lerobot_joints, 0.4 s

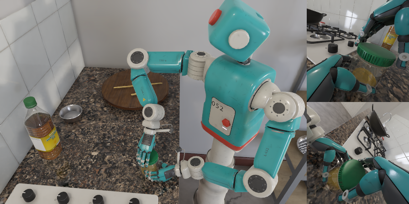R joints 92 59 -127 128 26 -41 70, 290 -119 84, 0 0 -100, 86 51 0, 63, tips 10 -11 80, 14 71 81, 2 73 82, -9 73 78, -18 72 65. L joints 27 18 -83 87 124 29 -11, 286 -107 34, 13 -92 -37, -99 -13 -3, 58, tips 10 4 82, 14 -64 83, 3 -63 83, -8 -61 81, -18 -59 72. Torso joints 500. Camera 610 297 748, -50 -61 -62, -77 64 -1
{"right_j1.pos": 92.1, "right_j2.pos": 59.5, "right_j3.pos": -126.6, "right_j4.pos": 128.0, "right_j5.pos": 26.0, "right_j6.pos": -40.5, "right_j7.pos": 69.5, "right_grip.pos": 100, "right_thumb_x.pos": 10.0, "right_thumb_y.pos": -11.0, "right_thumb_z.pos": 79.9, "right_index_x.pos": 14.2, "right_index_y.pos": 71.1, "right_index_z.pos": 81.5, "right_middle_x.pos": 2.2, "right_middle_y.pos": 73.2, "right_middle_z.pos": 81.8, "right_ring_x.pos": -8.6, "right_ring_y.pos": 72.8, "right_ring_z.pos": 78.3, "right_little_x.pos": -18.3, "right_little_y.pos": 71.9, "right_little_z.pos": 65.4, "left_j1.pos": 27.4, "left_j2.pos": 18.4, "left_j3.pos": -82.8, "left_j4.pos": 87.3, "left_j5.pos": 123.9, "left_j6.pos": 29.5, "left_j7.pos": -11.5, "left_grip.pos": 91, "left_thumb_x.pos": 10.2, "left_thumb_y.pos": 4.1, "left_thumb_z.pos": 82.2, "left_index_x.pos": 13.9, "left_index_y.pos": -64.0, "left_index_z.pos": 82.7, "left_middle_x.pos": 3.2, "left_middle_y.pos": -63.2, "left_middle_z.pos": 83.1, "left_ring_x.pos": -8.1, "left_ring_y.pos": -61.0, "left_ring_z.pos": 80.6, "left_little_x.pos": -18.5, "left_little_y.pos": -59.1, "left_little_z.pos": 71.9, "t1.pos": 499.6}

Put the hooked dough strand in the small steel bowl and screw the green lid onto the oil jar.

{"right_j1.pos": 102.7, "right_j2.pos": 57.3, "right_j3.pos": -137.5, "right_j4.pos": 120.1, "right_j5.pos": 54.1, "right_j6.pos": -17.9, "right_j7.pos": 26.8, "right_grip.pos": 100, "right_thumb_x.pos": 10.1, "right_thumb_y.pos": -10.9, "right_thumb_z.pos": 80.0, "right_index_x.pos": 14.3, "right_index_y.pos": 72.5, "right_index_z.pos": 80.4, "right_middle_x.pos": 2.2, "right_middle_y.pos": 73.3, "right_middle_z.pos": 81.8, "right_ring_x.pos": -8.6, "right_ring_y.pos": 73.0, "right_ring_z.pos": 78.2, "right_little_x.pos": -19.2, "right_little_y.pos": 72.7, "right_little_z.pos": 64.5, "left_j1.pos": 27.3, "left_j2.pos": 18.3, "left_j3.pos": -82.7, "left_j4.pos": 87.1, "left_j5.pos": 123.7, "left_j6.pos": 29.4, "left_j7.pos": -11.4, "left_grip.pos": 68, "left_thumb_x.pos": 9.9, "left_thumb_y.pos": -36.0, "left_thumb_z.pos": 78.2, "left_index_x.pos": 13.5, "left_index_y.pos": -38.3, "left_index_z.pos": 80.7, "left_middle_x.pos": 3.6, "left_middle_y.pos": -50.2, "left_middle_z.pos": 82.0, "left_ring_x.pos": -7.7, "left_ring_y.pos": -52.1, "left_ring_z.pos": 80.6, "left_little_x.pos": -18.5, "left_little_y.pos": -59.0, "left_little_z.pos": 71.9, "t1.pos": 499.4}
